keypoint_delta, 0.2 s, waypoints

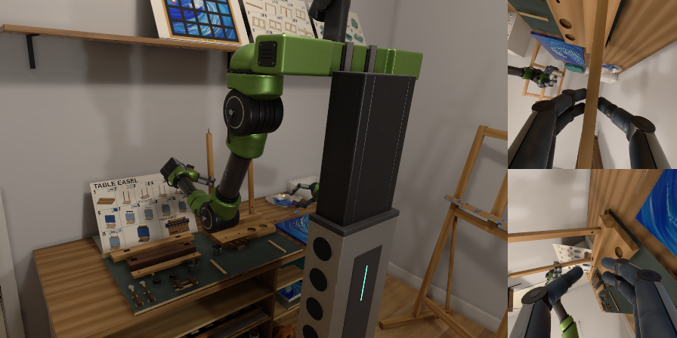R 220 581 1473, -90 39 19, 37 92 -15, 26, tips 0 -22 145, 12 21 146, -12 21 146. L -164 511 1437, 76 41 51, -60 14 78, 10, tips 0 13 145, 12 -14 147, -12 -14 146. Base. Camera 773, 2 29 96, 100 -6 0

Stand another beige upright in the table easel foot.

R500500500499496501502504500t500500500i500500500m500500500 L499504503510498489498501503t500477488i500523489m500520490
